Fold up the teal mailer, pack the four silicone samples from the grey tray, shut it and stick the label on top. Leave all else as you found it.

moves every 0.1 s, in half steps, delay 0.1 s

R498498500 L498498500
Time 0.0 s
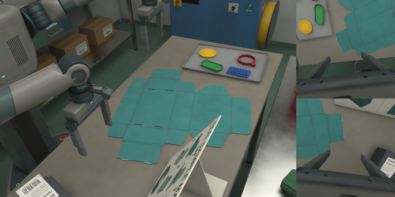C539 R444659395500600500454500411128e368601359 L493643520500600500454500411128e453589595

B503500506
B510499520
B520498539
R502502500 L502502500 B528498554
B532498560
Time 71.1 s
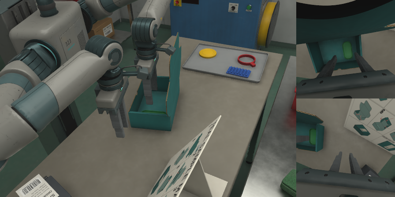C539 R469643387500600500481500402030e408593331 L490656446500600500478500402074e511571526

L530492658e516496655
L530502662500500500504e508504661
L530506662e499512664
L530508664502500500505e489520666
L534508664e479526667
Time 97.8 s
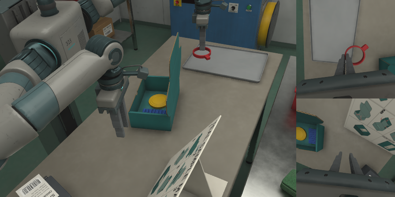C539 R469643387500600500481500402030e408594331 L546657523501600500478500402005e508585600

L362484467
L364486461
L366486455
L377488440
L392490418e524464415
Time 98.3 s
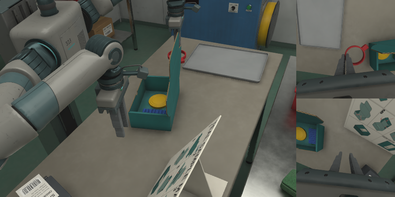C539 R469643388500600500481500402030e408593331 L517654515501600500478500402005e506580600

L415496395e534466388
L440498377e537472366
L457502368e534480356
L467502364
L472502378
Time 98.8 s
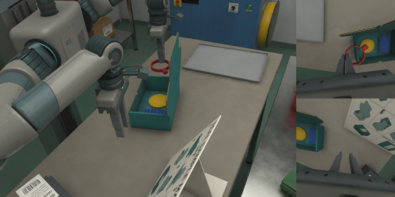C539 R469643387500600500481500402030e408593331 L500654494500600501478501402005e512573577

L479502401
L485500435
hold
hold
hold
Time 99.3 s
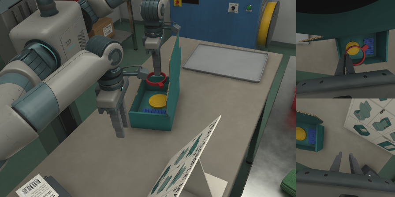C539 R469643387500600500481500402030e408593331 L496654474500600500478500402005e515572556

L498500502
hold
hold
hold
L502498504
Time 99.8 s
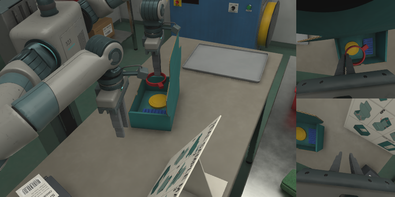C539 R469643387500600500481500402030e408593331 L496654474500600500478500402005e515572556

hold
hold
L500498502
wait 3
L496522502
L496544500
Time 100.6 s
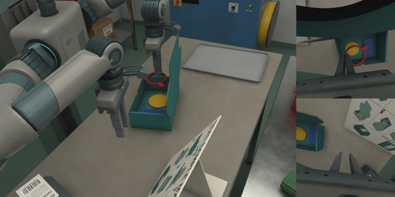C539 R469643387500600500481500402030e408593331 L497654474500600500478500402005e515572556

L496570500
L498582500e517544485
L498590502
L498586502
L496568504
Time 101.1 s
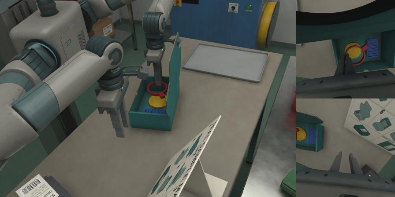C539 R469643387500600500481500402030e408593331 L497668474500600500478500402005e518579553

L498546504
L498522502
L498510502500500500517
hold
hold
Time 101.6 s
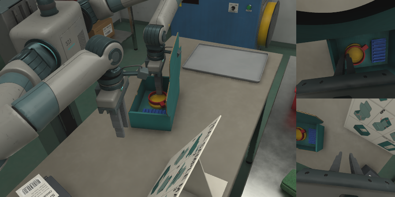C539 R469643387500600500481500402030e408593331 L496678474500600500478500402022e520586552

hold
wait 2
L500468502
L500436502
L500396502
L496374506e475426521
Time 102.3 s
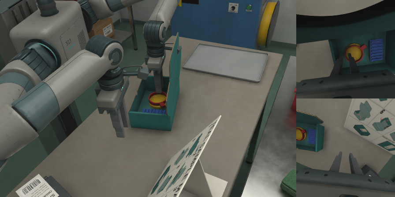C539 R469643387500600500481500402030e408593331 L496672474500600500478500402022e519583552

L485364521e470420536
L476372539e468424546
L467406552
L469442554
L478474539
